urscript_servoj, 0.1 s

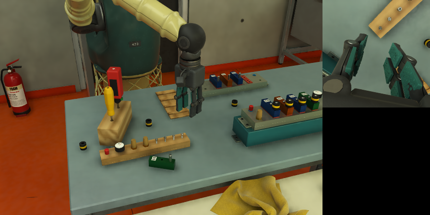R joints 127 6 40 76 143 66 101, 857 22 136, -1 0 -100, -87 -49 0, 42. Torso joints 555. Base. Camera 1681 -320 677, -82 25 -52, 30 95 -2
servoj([2.2231, 0.1028, 0.6914, 1.3220, 2.4967, 1.1552, 1.7553])
rq_move(159)
set_torso([0.555])
set_base([0.000, 0.000, 0.0000])

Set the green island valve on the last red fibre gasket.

servoj([2.1969, 0.1184, 0.6519, 1.2736, 2.5089, 1.1541, 2.0367])
set_base([0.000, 0.000, -0.0002])
